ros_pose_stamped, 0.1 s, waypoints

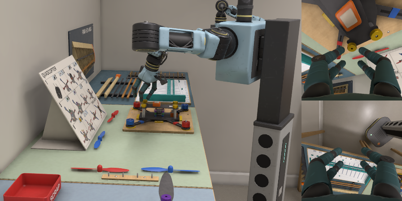R 325 -423 254, 0 0 -100, -70 71 0, 42, tips 19 -29 131, 19 29 131, -19 29 131, -19 -29 131. L 414 188 98, 35 -3 -93, 8 100 0, 30, tips 18 23 131, 19 -23 131, -19 -23 131, -19 23 131. Base. Camera -486 1550 509, 51 -82 -26, -84 -54 2
right_pose: {position: {x: 0.3255, y: -0.4232, z: 0.2542}, orientation: {x: -0.379, y: 0.925, z: -0.001, w: 0.001}}
right_gripper: {position: 0.0420}
right_thumb: {thumb_x: 0.0186, thumb_y: -0.0292, thumb_z: 0.1306}
right_index: {index_x: 0.0186, index_y: 0.0290, index_z: 0.1314}
right_middle: {middle_x: -0.0186, middle_y: 0.0290, middle_z: 0.1314}
right_ring: {ring_x: -0.0186, ring_y: -0.0290, ring_z: 0.1314}
left_pose: {position: {x: 0.4144, y: 0.1880, z: 0.0977}, orientation: {x: 0.037, y: 0.983, z: -0.009, w: 0.181}}
left_gripper: {position: 0.0302}
left_thumb: {thumb_x: 0.0183, thumb_y: 0.0231, thumb_z: 0.1308}
left_index: {index_x: 0.0186, index_y: -0.0233, index_z: 0.1309}
left_middle: {middle_x: -0.0186, middle_y: -0.0226, middle_z: 0.1310}
left_ring: {ring_x: -0.0186, ring_y: 0.0227, ring_z: 0.1310}
base: {forward: 0.0000, left: 0.0000, turn_left: 0.000}

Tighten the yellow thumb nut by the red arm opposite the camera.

right_pose: {position: {x: 0.3255, y: -0.4233, z: 0.2542}, orientation: {x: -0.379, y: 0.925, z: -0.001, w: 0.001}}
right_thumb: {thumb_x: 0.0186, thumb_y: -0.0299, thumb_z: 0.1312}
right_index: {index_x: 0.0186, index_y: 0.0293, index_z: 0.1314}
right_middle: {middle_x: -0.0186, middle_y: 0.0293, middle_z: 0.1314}
right_ring: {ring_x: -0.0186, ring_y: -0.0293, ring_z: 0.1314}
left_pose: {position: {x: 0.4146, y: 0.1886, z: 0.0893}, orientation: {x: 0.044, y: 0.982, z: -0.007, w: 0.182}}
left_index: {index_x: 0.0186, index_y: -0.0234, index_z: 0.1308}
left_middle: {middle_x: -0.0186, middle_y: -0.0229, middle_z: 0.1310}
left_ring: {ring_x: -0.0186, ring_y: 0.0230, ring_z: 0.1311}
base: {forward: -0.0005, left: 0.0004, turn_left: 0.000}
